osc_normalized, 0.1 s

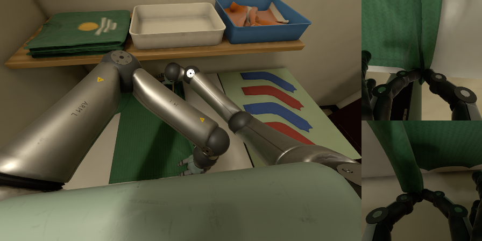R 733 -27 889, 68 0 -74, 0 100 0, 0, tips 0 -11 145, 23 77 145, 0 5 147, -23 85 142. L 224 -93 808, 1 1 -100, 0 -100 -1, 0, tips 0 10 145, 23 -78 145, 0 -8 145, -23 -78 145. Base. Head -6 59. Camera 123 -8 1413, 51 -6 -86, -11 -99 0

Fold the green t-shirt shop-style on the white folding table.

[0.000, 0.000, 0.000, 0.000, 0.000, 0.000, 1.00, 0.000, 0.000, 0.000, 0.000, 0.000, 0.000, 0.000, 0.000, 0.000, 0.000, 0.000, 0.000, 0.000, 0.000, 0.000, 0.000, 0.000, 0.000, 1.00, 0.000, 0.000, 0.000, 0.000, 0.000, 0.000, 0.000, 0.000, 0.000, 0.000, 0.000, 0.000, 0.000, 0.000, 0.000, 0.000, 0.000]
